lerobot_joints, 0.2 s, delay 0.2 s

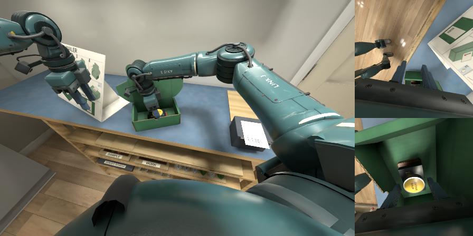R joints 96 15 -105 75 -86 90 -23, 521 -97 44, -3 -21 -98, 99 -15 0, 69. L joints 111 27 -104 79 -71 89 -58, 530 139 170, 1 0 -100, 96 -29 1, 39. Torso joints 406. Base. Head -22 46. Camera 104 -30 430, 65 -26 -72, -37 -93 0
{"right_j1.pos": 95.9, "right_j2.pos": 15.3, "right_j3.pos": -104.9, "right_j4.pos": 74.6, "right_j5.pos": -85.5, "right_j6.pos": 89.9, "right_j7.pos": -23.3, "right_grip.pos": 63, "left_j1.pos": 111.1, "left_j2.pos": 27.4, "left_j3.pos": -104.3, "left_j4.pos": 79.1, "left_j5.pos": -71.4, "left_j6.pos": 89.0, "left_j7.pos": -57.8, "left_grip.pos": 35, "t1.pos": 406.4, "forward.pos": 0.0, "left.pos": 0.0, "turn_left.pos": 0.0, "pan.pos": -21.8, "tilt.pos": 45.9}

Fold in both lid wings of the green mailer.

{"right_j1.pos": 105.3, "right_j2.pos": 23.5, "right_j3.pos": -101.5, "right_j4.pos": 80.5, "right_j5.pos": -79.2, "right_j6.pos": 96.0, "right_j7.pos": -26.4, "right_grip.pos": 52, "left_j1.pos": 110.7, "left_j2.pos": 16.6, "left_j3.pos": -103.0, "left_j4.pos": 64.7, "left_j5.pos": -69.8, "left_j6.pos": 91.8, "left_j7.pos": -56.5, "left_grip.pos": 35, "t1.pos": 406.3, "forward.pos": -0.1, "left.pos": 0.0, "turn_left.pos": 0.0, "pan.pos": -21.6, "tilt.pos": 45.8}
